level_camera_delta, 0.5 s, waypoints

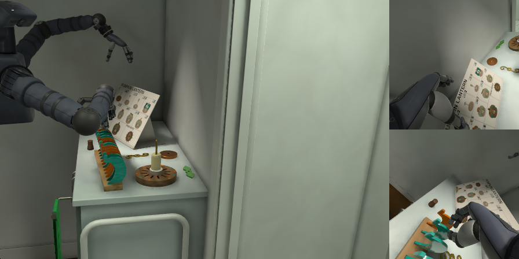R -380 494 1640, 10 98 15, -33 -11 94, 11, tips 15 34 124, 24 60 126, 6 60 125, -10 40 66, -22 39 59. L -386 229 1985, 1 100 0, -100 1 4, 96, tips 15 12 123, 21 -106 124, 4 -106 125, -13 -107 122, -28 -104 102. Base. Camera 1592, 1 28 96, 100 -5 0

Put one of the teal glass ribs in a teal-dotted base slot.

R502521494500499500500t500500500i499499499m500500500r500501500l500500500 L500500500t500500500r500500500 B500500500
